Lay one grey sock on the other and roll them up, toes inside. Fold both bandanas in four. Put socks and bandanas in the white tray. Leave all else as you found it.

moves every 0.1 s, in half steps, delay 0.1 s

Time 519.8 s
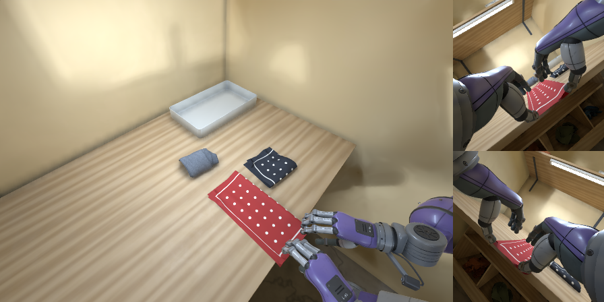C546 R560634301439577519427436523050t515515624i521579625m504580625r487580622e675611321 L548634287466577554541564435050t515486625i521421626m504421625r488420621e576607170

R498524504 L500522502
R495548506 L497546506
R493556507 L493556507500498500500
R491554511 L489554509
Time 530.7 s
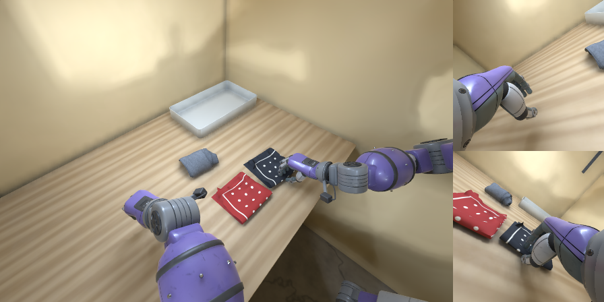C546 R555642356477594525438466571011t515532624i521559626m504557626r487558622e654604347 L452628311483598511583520447035t515478624i521428625m504428625r488428621e519588228

Rt500505500i500494500m500494500r500494500
Rt500505500i500494500m500494500r500494499
Rt500505500i500493499m500494499r500494499
Rt500506500i500494498
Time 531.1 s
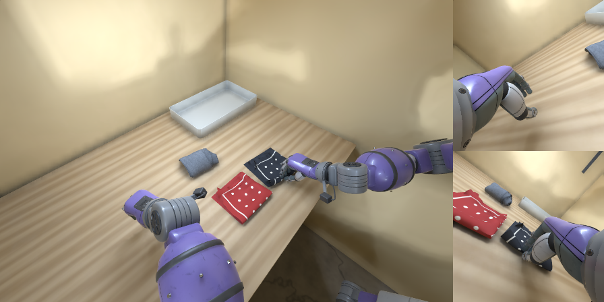C546 R555642356477594526438466571000t515538625i521552626m504550626r487550622e654605347 L452628311483598511583520447035t515478624i521428625m504428625r488428621e519588228

Rt500507499
Rt500508499
Ri499499500
Rt501508497i499497499m500498499
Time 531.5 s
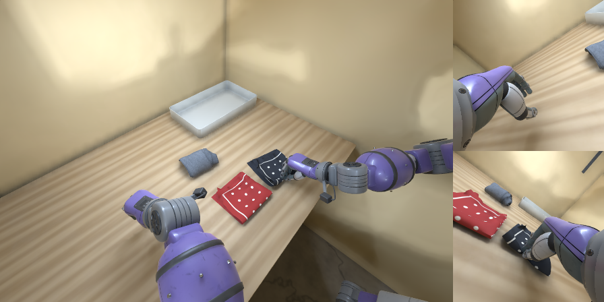C546 R555642356477594526438466571000t515541626i522550625m504547626r487547621e654605347 L452627311483598511583520447035t515478624i521428625m504428625r488428621e519588228

Rt501512495i499493497m501496498
Rt502514495i499491497
Rt502513495
Rm500496498
